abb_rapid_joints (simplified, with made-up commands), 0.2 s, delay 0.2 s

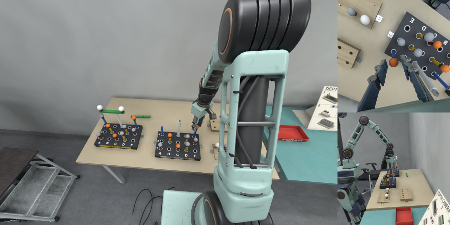R joints -9 29 -10 117 8 35 -51, 459 6 149, 0 0 -100, -70 72 0, 38. Torso joints 422. Base. Camera -1 140 758, 67 5 -74, 7 -100 0
MoveAbsJ [-9.1,28.9,-10.0,116.6,8.5,35.4,-50.8], v10, fine, tool0;
g_MoveTo 38.1;
Set_torso [422.4];
Set_base [0.0,0.0,0.0];

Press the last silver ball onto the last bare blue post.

MoveAbsJ [-8.9,23.7,-10.9,116.0,6.8,41.1,-50.5], v150, fine, tool0;
Set_base [-0.1,0.2,0.0];
